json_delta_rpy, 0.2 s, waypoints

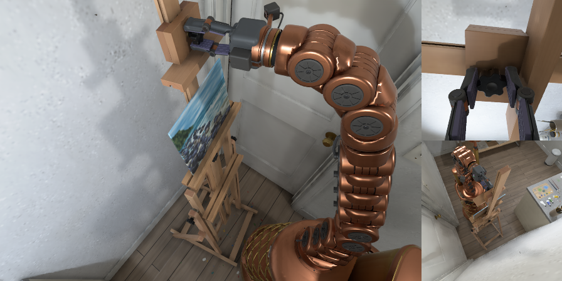R 580 25 1726, 97 19 -13, -10 -16 -98, 34. Camera 300 333 2033, 32 -38 -87, -80 -60 -3

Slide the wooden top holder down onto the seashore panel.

{"arm": {"position": {"x": 0.0, "y": 0.4, "z": 2.0}, "rotation": {"roll": 0.0, "pitch": -0.3, "yaw": 0.0}, "grip": 0.01}}
